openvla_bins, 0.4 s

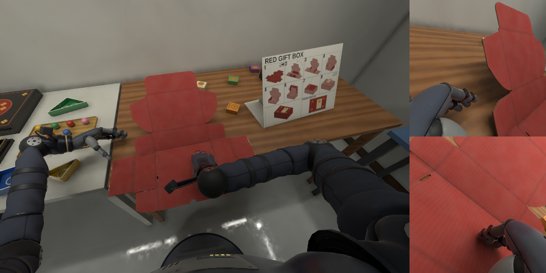R -24 136 601, -2 56 83, -22 -81 54, 96, tips 15 -11 122, 21 106 124, 4 107 125, -13 107 122, -28 104 102. L -343 34 623, 82 46 34, -17 76 -63, 96, tips 15 12 123, 21 -106 124, 4 -107 125, -13 -107 122, -28 -104 102. Base. Head -9 52. Camera 1347, 0 -62 -78

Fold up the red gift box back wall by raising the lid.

128 128 128 128 128 128 232 128 128 128 128 128 128 129 128 127 128 128 128 128 128 128 131 118 125 84 150 95 255 128 128 128 128 128 128 128 128 128 128 128 128 128 128 128 128 128 128 128 128
